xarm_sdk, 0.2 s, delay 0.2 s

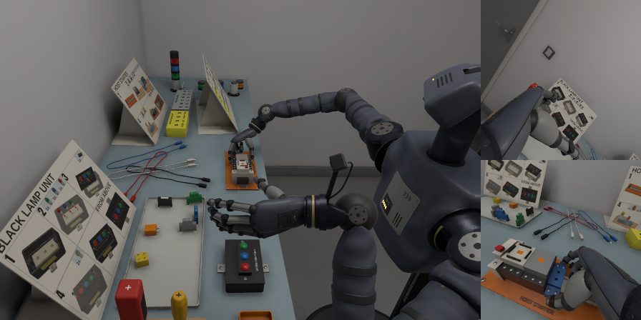R 482 -503 28, 0 46 -89, 100 2 1, 45, tips 17 5 125, 17 85 126, 7 45 63, -10 43 56, -22 42 51. L 531 112 349, 63 -76 -17, -76 -64 4, 96, tips 15 12 123, 21 -106 124, 4 -106 125, -13 -107 122, -28 -104 102. Base. Camera 566 624 753, -6 -84 -54, -100 4 5
right.set_servo_cartesian([482.1, -502.9, 28.4, 179.2, -27.5, 91.7])
right.set_gripper_position(397)
right.move_thumb(16.5, 5.2, 124.6)
right.move_index(16.5, 85.2, 125.6)
right.move_middle(6.6, 44.9, 63.0)
right.move_ring(-10.0, 43.0, 55.9)
right.move_little(-21.9, 41.7, 50.5)
left.set_servo_cartesian([531.3, 112.5, 349.2, 166.1, -80.1, -36.2])
left.set_gripper_position(850)
left.move_thumb(15.1, 12.0, 123.1)
left.move_index(21.1, -105.7, 124.2)
left.move_middle(3.9, -106.2, 125.3)
left.move_ring(-12.6, -106.9, 121.5)
left.move_little(-28.1, -104.4, 102.2)
base.move(0.0, 0.0, 0.0)

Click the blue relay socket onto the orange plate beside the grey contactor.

right.set_servo_cartesian([482.3, -502.3, 8.3, 179.7, -27.6, 91.6])
right.set_gripper_position(262)
right.move_thumb(18.8, 46.3, 116.7)
right.move_index(19.3, 44.3, 115.5)
right.move_middle(6.6, 45.0, 63.0)
right.move_ring(-10.1, 43.2, 55.8)
right.move_little(-21.5, 41.7, 50.5)
left.set_servo_cartesian([532.5, 112.1, 348.4, 166.1, -80.0, -36.2])
